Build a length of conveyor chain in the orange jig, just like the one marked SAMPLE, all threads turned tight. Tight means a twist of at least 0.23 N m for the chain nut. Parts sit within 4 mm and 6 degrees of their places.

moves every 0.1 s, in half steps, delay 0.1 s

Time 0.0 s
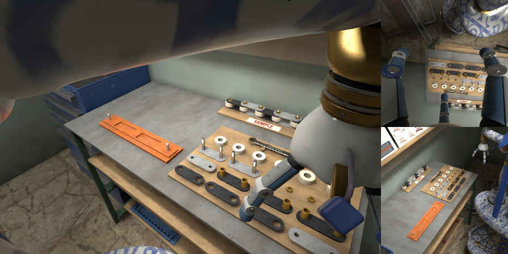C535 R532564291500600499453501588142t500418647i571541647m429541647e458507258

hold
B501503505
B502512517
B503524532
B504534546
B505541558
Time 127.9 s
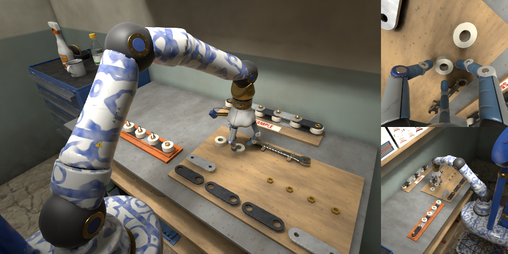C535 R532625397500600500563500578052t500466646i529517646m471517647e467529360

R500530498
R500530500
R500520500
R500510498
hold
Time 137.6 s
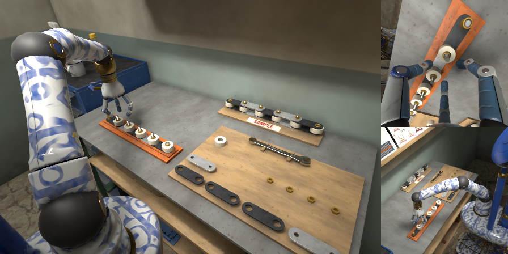C535 R419614444500600500563500578053t500466647i530517646m470517646e418528365

R593482466
R597492465e531476478
R597496463e529480481
R595498463e532484484
R595500465
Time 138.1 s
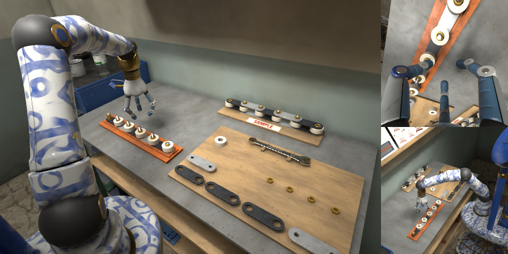C535 R445611434500600500563500578053t500466647i530517646m470517646e428522359

R595500465
R597500463
R597498463
R597498465
R595500465
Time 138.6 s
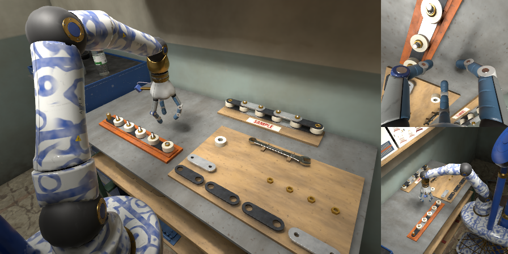C535 R472611425500600500563500578053t500466647i530517646m470517646e438519357

R595502465
R595502465
R595506465
R595512463
R593518466e537516514
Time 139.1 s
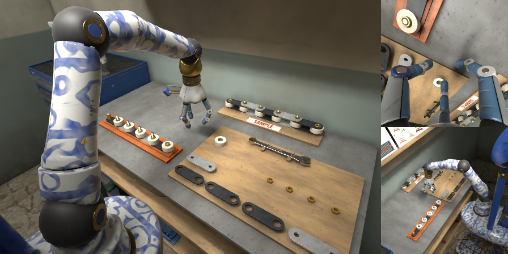C535 R499613416499600500563501578053t500466647i530517646m470517646e449521358

R590526468
R574536473
R555542478
R531538489
R511530496
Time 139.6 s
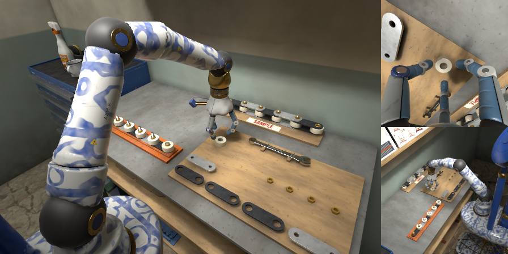C535 R516623409499600500563501578053t500466647i530517646m470517646e459527362

R502516498
hold
R500498500
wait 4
R500500500
hold
hold
R500516500
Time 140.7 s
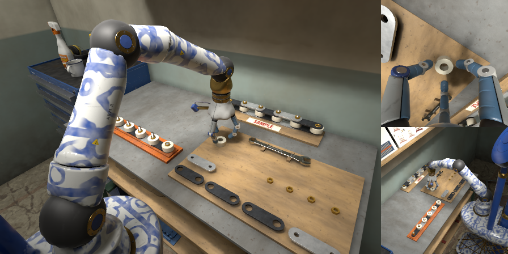C535 R517625409500600500563500578053t500466647i530517646m470517646e459527363

R500530498
R500530500
R500520500
hold
R500502500
